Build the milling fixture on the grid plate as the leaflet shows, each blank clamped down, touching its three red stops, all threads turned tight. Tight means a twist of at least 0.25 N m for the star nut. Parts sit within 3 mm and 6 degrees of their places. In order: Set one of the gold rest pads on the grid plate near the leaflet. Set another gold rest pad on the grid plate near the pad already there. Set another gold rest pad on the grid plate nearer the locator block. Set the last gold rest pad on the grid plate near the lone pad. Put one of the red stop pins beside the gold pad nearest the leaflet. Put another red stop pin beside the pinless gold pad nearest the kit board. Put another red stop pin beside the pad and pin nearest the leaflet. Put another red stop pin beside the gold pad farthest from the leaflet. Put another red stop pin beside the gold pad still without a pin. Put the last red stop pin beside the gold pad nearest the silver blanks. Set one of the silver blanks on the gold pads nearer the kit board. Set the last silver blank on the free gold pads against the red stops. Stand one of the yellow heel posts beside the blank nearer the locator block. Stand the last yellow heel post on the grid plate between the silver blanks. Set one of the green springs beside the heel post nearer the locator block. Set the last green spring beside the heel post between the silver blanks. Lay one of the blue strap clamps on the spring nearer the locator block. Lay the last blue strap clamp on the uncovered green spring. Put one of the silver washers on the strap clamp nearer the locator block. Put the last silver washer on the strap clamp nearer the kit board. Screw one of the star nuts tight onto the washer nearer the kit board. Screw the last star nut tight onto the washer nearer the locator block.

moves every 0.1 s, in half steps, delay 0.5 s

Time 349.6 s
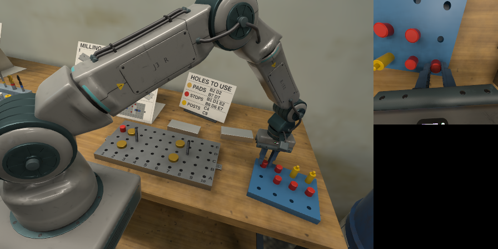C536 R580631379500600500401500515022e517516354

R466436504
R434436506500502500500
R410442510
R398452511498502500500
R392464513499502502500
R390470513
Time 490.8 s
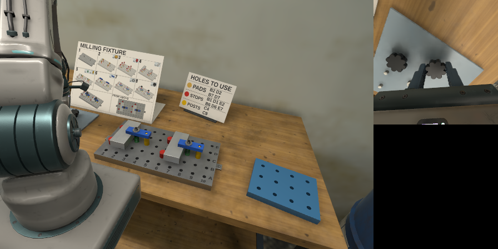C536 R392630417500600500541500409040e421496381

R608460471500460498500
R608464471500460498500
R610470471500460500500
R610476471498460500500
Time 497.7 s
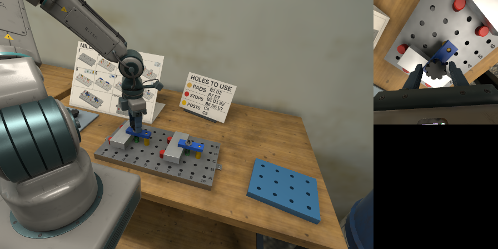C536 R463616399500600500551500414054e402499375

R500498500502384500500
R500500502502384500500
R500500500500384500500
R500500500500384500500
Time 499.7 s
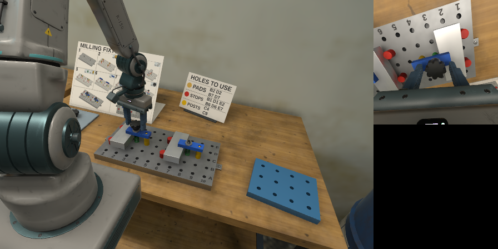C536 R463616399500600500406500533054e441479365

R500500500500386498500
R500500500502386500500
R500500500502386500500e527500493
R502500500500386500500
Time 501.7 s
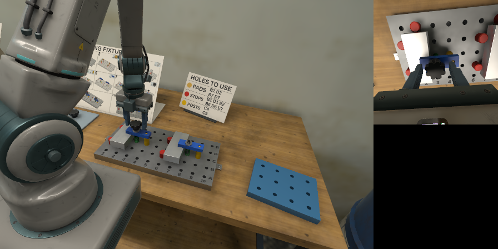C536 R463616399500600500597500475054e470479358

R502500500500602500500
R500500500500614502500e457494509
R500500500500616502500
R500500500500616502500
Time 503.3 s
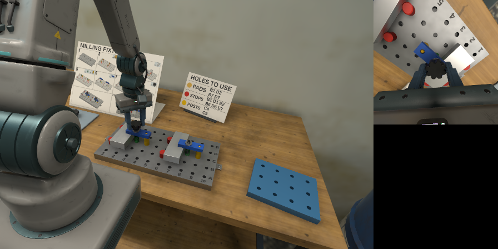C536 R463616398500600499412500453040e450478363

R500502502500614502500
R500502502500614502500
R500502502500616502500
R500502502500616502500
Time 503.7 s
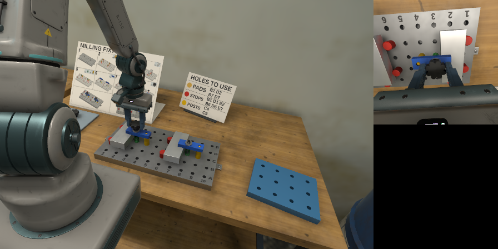C536 R463616398501600499406501534040e442479365

R500502500500616502500
R500502500500616502500e456518513
R500502500500614502500
R500502500500614500500
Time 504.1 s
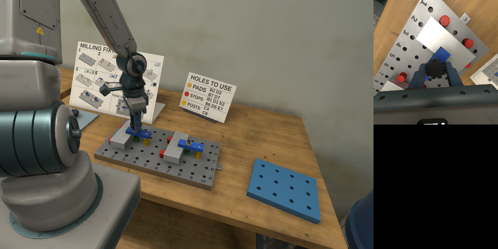C536 R463616398500600499461501592040e434480366

R500504500500616500500
R500504500500616500500
R500504500500614500500e454530515
R500504500500614502500
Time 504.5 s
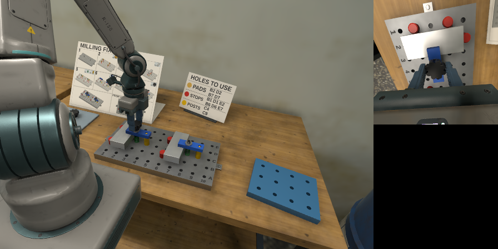C536 R463616399500600499542501591040e425483369

R500504498500616502500
R498504499499616502500e456536513
R498504499499616502500
R498504499500616502500
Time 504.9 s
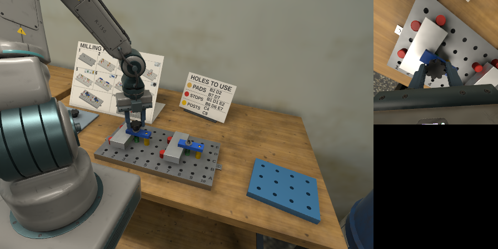C536 R463616399500600500595500530040e416488371

R498504499500590502500
R498504499500546502500
hold
hold
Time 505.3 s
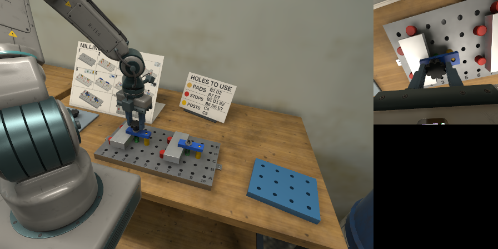C536 R463616399501600500587499450040e407494373

R498504500500498502514
hold
hold
R500500498
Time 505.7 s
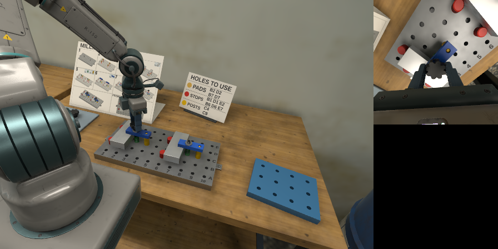C536 R463616399501600500550500413040e401499375

R500500498500492502500
R500500498500454500500e512490499
R502500500500412500500
R502500500500388500500
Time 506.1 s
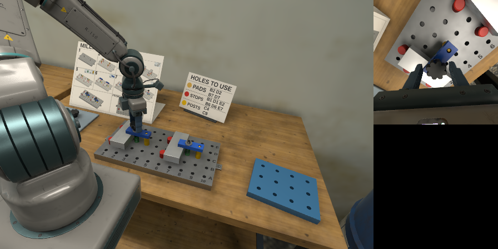C536 R463616399501600500550500414054e401500375

R502498500500384500500
R500498500502384500500
R500498500502384500500e538472488
R500500500502384500500
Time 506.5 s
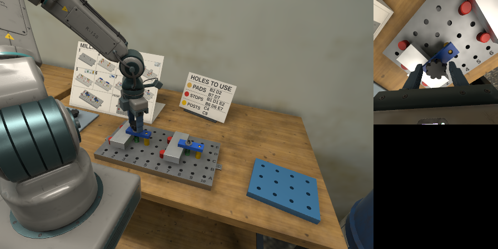C536 R463616399500600500568500426054e402498375

R500500500500384498500
R500500500500384498500
R502500500500386500500
R502498500500386500500
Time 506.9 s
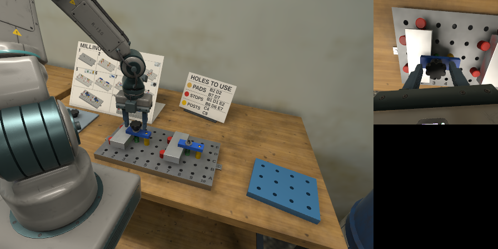C536 R463616399500600500600500500054e411492373

R502498500502384500500
R498498500502384500500
R500500500500384500500
R500500500500386500500
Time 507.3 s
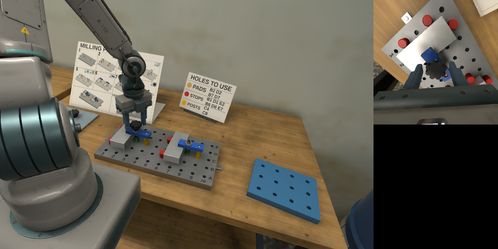C536 R463616399500600500567500574054e419487371

R500500500500386500500e535490491
R500500500500384498500
R500500500500384498500
R502498500500386500500
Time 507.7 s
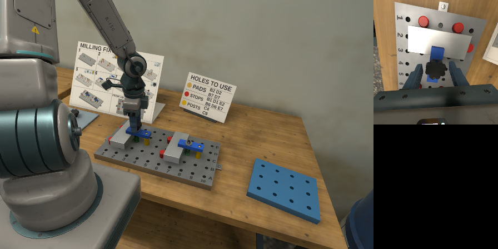C536 R463616399500600500491500600054e429482368

R502498500500386500500
R500500500500384500500
R500500500500384500500
R502500500502386500500
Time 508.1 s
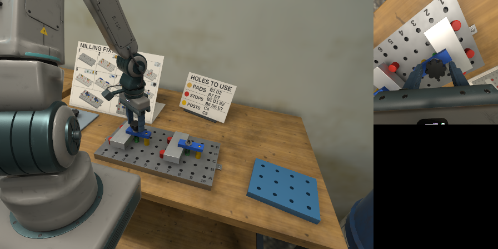C536 R463616399501600500420501560054e437480366

R502500500502386500500
R500500500500384498500
R500500500500384498500
R500500500500386500500e527500493
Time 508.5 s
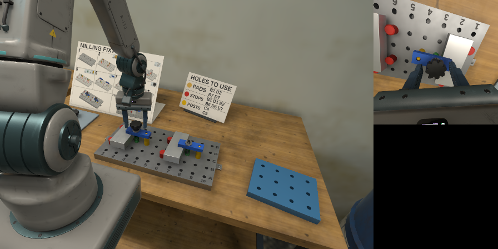C536 R463616399500600500402500481054e445478364

R500500500500386500500
R500500500500386500500
R500500500500386500500
R502500500500384500500
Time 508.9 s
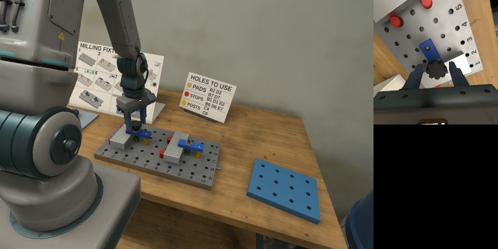C536 R463616399500600500448500415054e453478362

R500500500502384500500
R500500500502386500500
R500498498500394500500
R500498500500432500500
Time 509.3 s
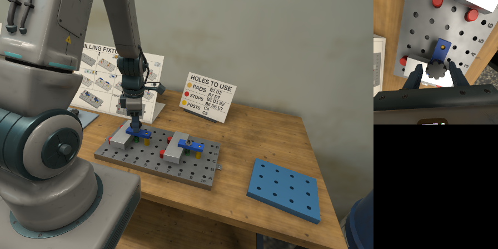C536 R463616399500600500527500404054e459478361

R500500500500472500500
hold
hold
R500500500500502500472
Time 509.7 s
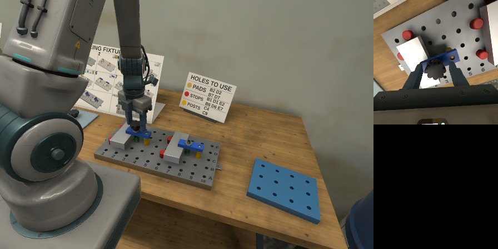C536 R463616399500600500589500455054e467479359

hold
hold
hold
R504500499500508500500
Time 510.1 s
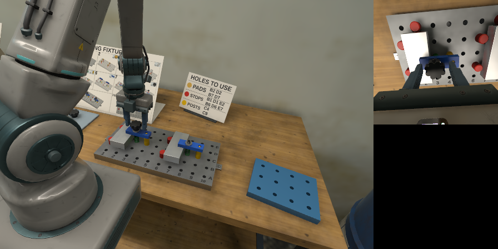C536 R463616399500600500597500475054e470479358

R502500500500546500500
R502500500500588500500
R502500500500612500500
R502500500500618500500e457494511
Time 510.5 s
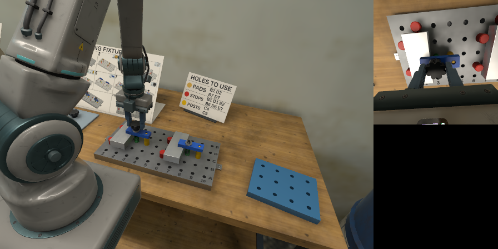C536 R463616399499600500597501475040e470479358

R502500500500618500500
R502500500500616502500
R502500500500616502500
R500500500500616502500
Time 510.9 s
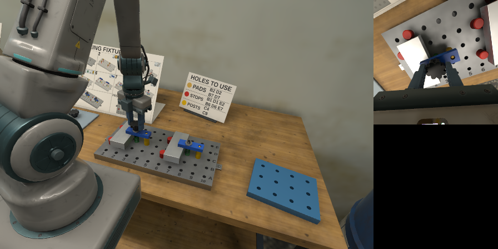C536 R463616399500600500579500438040e467479359

R500500500500614502500
R500500502500614502500e463502509
R500502502500616502500
R500502502500616502500
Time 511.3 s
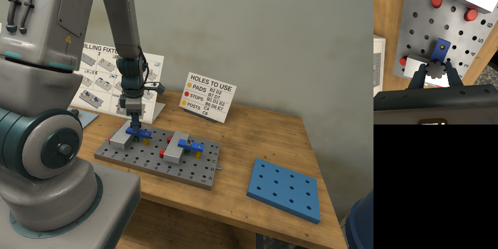C536 R463616399500600500506500400040e459478361

R500502502500616502500
R500502502500616502500
R500502502500614502500
R500502502500614502500
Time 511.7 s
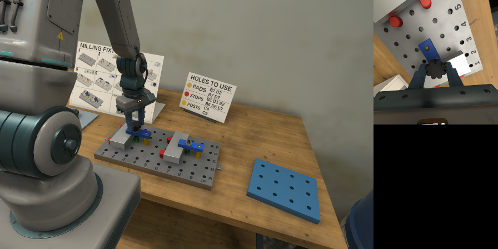C536 R463616398500600500431500428040e452478362

R500502502500616502500
R500502502500616502500
R500502502500616502500e462510514
R500502502500616502500
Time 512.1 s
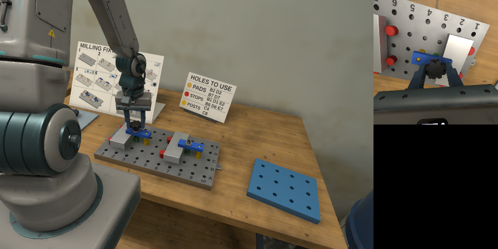C536 R463616398501600500400501503040e444478364

R500502502502616501500
R502502501502614501500e462516512
R502502501502614501500
R502502501502616501500
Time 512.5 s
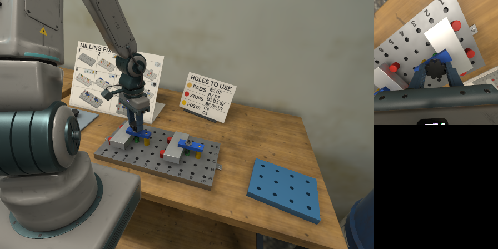C536 R463616398501600499435501576040e437480366

R500502500502616501500
R500502500502616500500
R500504500500616500500e454526514
R500504500500616500500
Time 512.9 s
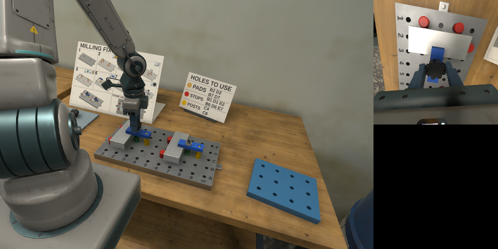C536 R463616399500600499512501599040e428483369

R500504500500614500500
R500504500500614500500e456532513
R500504500500616500500
R500504500500616502500
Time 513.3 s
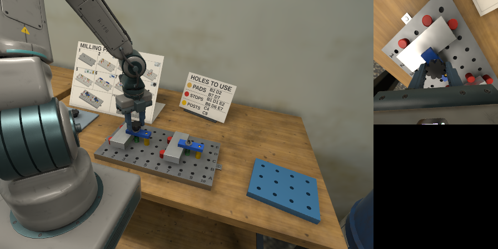C536 R463616399500600499582500558040e419486371

R500504500500616502500e460536514
R500504500499608502500
R500504500500570502500
hold
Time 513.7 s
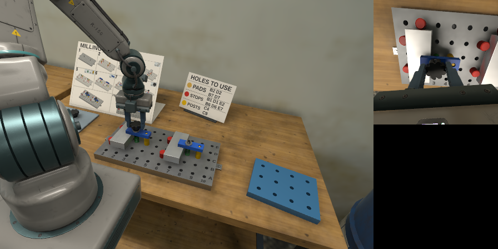C536 R463616399500600500598500479040e410492373

hold
hold
R498504500500498502514
hold
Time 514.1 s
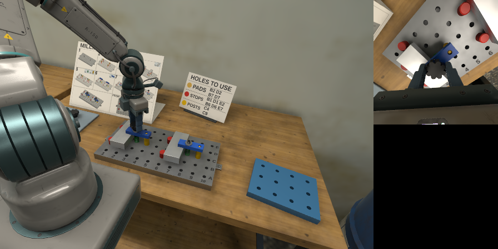C536 R463616399501600500554500416040e401499375

hold
hold
R501500498500476500500
R501500498500436500500
R500500500500404500500
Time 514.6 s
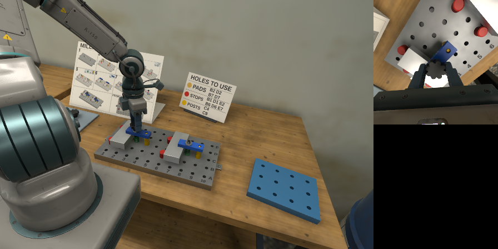C536 R463616399501600500550500413048e400500376

R500498500500392500500e533472490
R500498500502390500500
R500500500502390500500
R502500500500390500500
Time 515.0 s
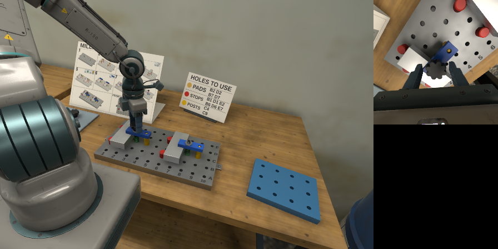C536 R463617399500600500555500417054e401500376

R500500500500390498500e535476491
R498498500502392500500
R500498500502392500500
R502500500500390500500
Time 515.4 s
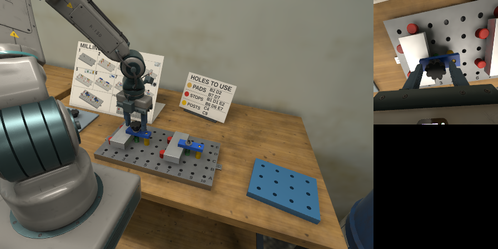C536 R463616399500600500597500475054e408494374

R502500500500390498500
R500500500500392500500
R500498500500392500500
R500498500500392500500e534486489
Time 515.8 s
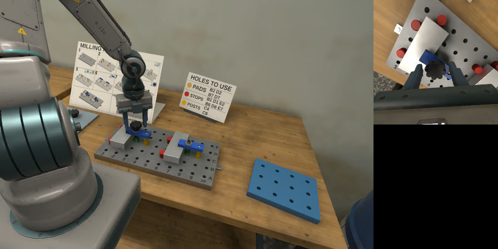C536 R463617399500600500586500551054e417488372

R500500500502390500500
R500500500500390500500
R502500500500392500500
R500500500500392498500
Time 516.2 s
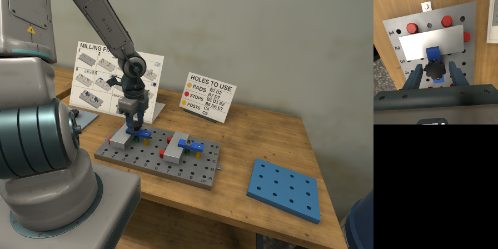C536 R463617399500600500525500597054e426484370

R500500500501392498500
R500498500500392500500
R502498500500392500500
R500500500500390500500
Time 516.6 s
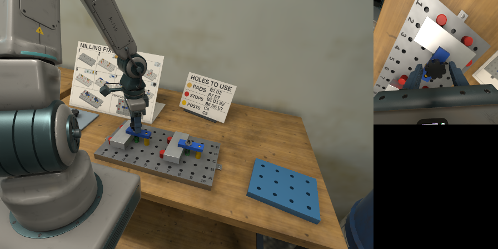C536 R463617399500600500449500586054e434481367

R500500500500392500500
R502500500500392500500e527498493
R502500500502392500500
R500500500501392498500
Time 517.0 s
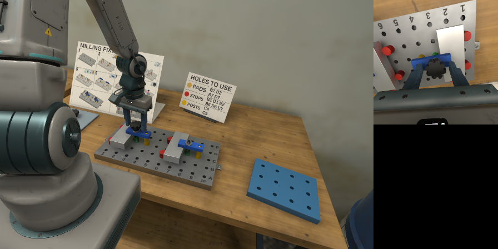C536 R463616399500600500403500525054e442479365

R500500500500392498500
R500500500500390500500
R500500500500390500500
R502500500500392500500
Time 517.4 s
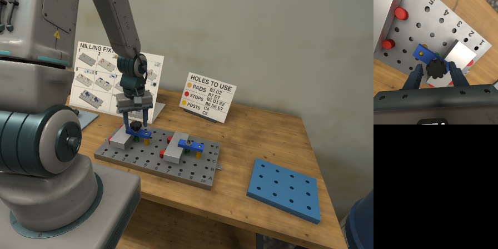C536 R463617399500600500414500449054e449478364

R500500500500392498500
R500500500500416500500
R500498498500456500500
hold
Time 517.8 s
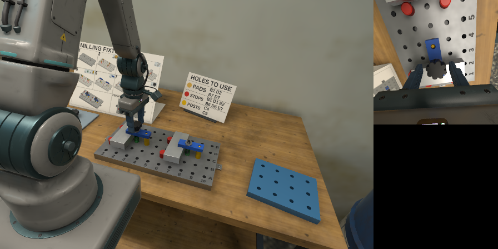C536 R463617399500600500475500403054e455478362

hold
hold
R500500500500502500472
hold
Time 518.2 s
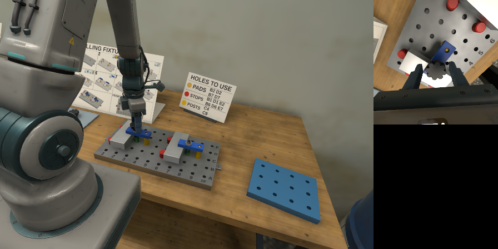C536 R463617399500600500546500411054e462478361

hold
R500500500500500500500
R500500500500524500500
R500500500500564500500
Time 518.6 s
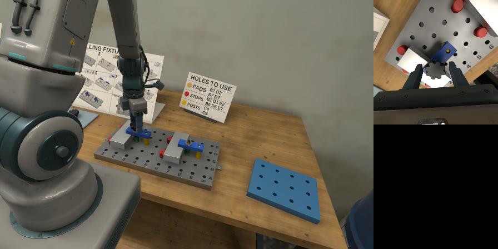C536 R463616399500600500551500414054e462478360

R500502500500596502500
R500502500500608502500e463498509
R500502500500610502500
R500502500500608502500
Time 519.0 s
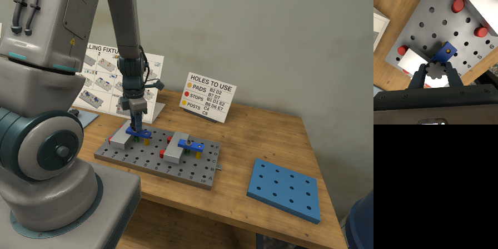C536 R463616399500600500550500414040e462478360

R500502502500608502500
R499502502500608502500
R499502502500610502500
R501502504500608502500
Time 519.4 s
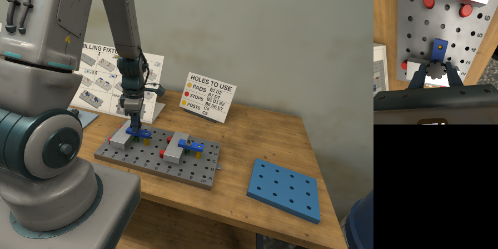C536 R463616399500600500494500400040e457478362

R501502504500608502500
R501502504500608502500
R501502504500610502500
R501502504500610502500e466508513
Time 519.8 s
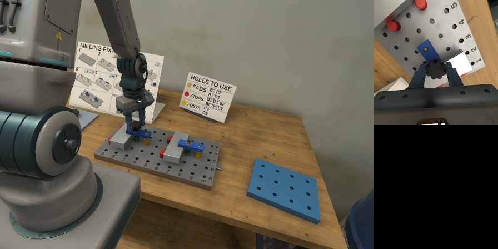C536 R463616398501600500426500433040e450478363

R501502504500608502500
R503502503500608502500
R503502503502608501500
R503502503502610501500
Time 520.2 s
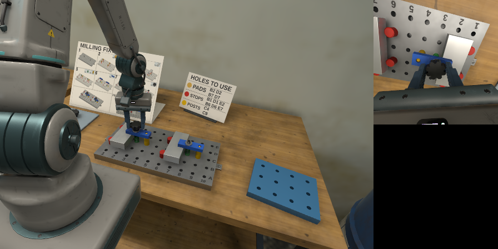C536 R463616398501600500400501505040e443479365

R503502503502610501500e464514513
R503502503502608501500
R504502501502608501500
R504504501502610501500
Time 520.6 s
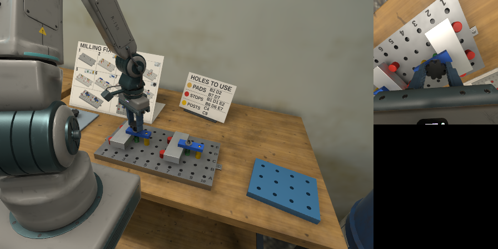C536 R463616398501600499432501574040e435480367

R504504501502610500500e460522512
R504504499500610500500
R504504499500610500500
R504504499500610500500
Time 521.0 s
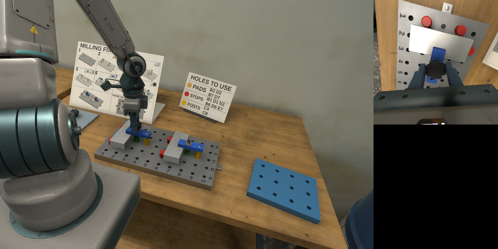C536 R462616399500600499504501600040e427483369

R501504498500586500500e464524511
R501504498500546500500
hold
hold
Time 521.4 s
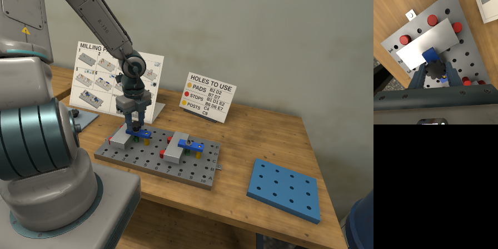C536 R463616399500600500573501568040e419487371

R501504498498504500516
hold
hold
hold
